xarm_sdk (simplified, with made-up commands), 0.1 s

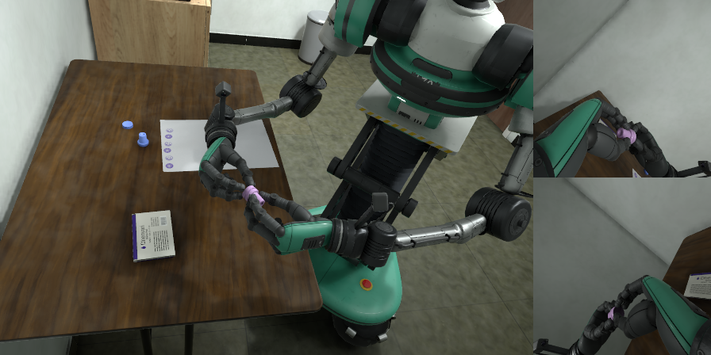R 556 -156 171, 18 98 2, 98 -18 -1, 11, tips 16 35 123, 23 58 124, 6 63 124, -10 40 61, -21 39 55. L 563 -117 169, -16 -99 -1, -99 15 0, 10, tips 13 -33 124, 23 -57 125, 7 -59 125, -10 -43 56, -22 -42 51. Camera 965 86 655, -65 -32 -69, -57 81 16
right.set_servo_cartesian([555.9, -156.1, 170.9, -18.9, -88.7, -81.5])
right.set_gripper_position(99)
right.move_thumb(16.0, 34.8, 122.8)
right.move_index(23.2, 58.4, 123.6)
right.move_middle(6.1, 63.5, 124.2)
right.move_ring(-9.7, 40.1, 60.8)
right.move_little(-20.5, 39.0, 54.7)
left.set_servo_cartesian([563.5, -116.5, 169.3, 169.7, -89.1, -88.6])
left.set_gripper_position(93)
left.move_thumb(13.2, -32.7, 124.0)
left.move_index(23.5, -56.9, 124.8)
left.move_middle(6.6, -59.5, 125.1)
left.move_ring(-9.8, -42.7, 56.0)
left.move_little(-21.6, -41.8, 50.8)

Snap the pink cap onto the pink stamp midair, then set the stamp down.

right.set_servo_cartesian([556.4, -153.7, 170.7, -19.0, -88.7, -81.3])
right.set_gripper_position(0)
right.move_thumb(16.5, 42.7, 120.2)
right.move_index(22.7, 57.4, 123.0)
right.move_middle(5.8, 58.0, 122.8)
right.move_ring(-9.8, 40.7, 58.6)
right.move_little(-20.6, 39.6, 52.6)
left.set_servo_cartesian([562.3, -118.8, 169.1, 169.6, -89.1, -88.7])
left.set_gripper_position(0)
left.move_thumb(13.3, -44.0, 120.9)
left.move_index(22.9, -53.8, 123.7)
left.move_middle(5.8, -51.3, 121.4)
left.move_ring(-9.9, -42.8, 55.8)
left.move_little(-21.3, -41.9, 50.8)
